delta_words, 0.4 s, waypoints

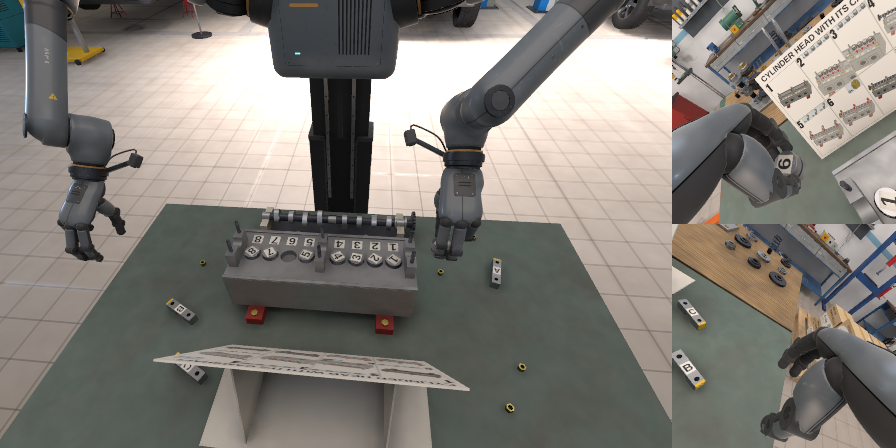R -500 519 492, 1 100 -1, -26 0 -97, 61, tips 16 8 124, 27 85 125, 6 85 125, -13 40 66. L 186 450 418, 0 100 0, 9 0 100, 27, tips 17 -26 123, 26 -70 125, 6 -70 125, -14 -42 56. Base. Camera 704, -1 69 72, 100 2 0

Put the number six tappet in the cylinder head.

R right 0 open 1t500500500i500500500m500500500r500500499 L left 134 up 16 away 39 tipaway 0 close 15t501489497i499507498m500506498r500500500 B500500500
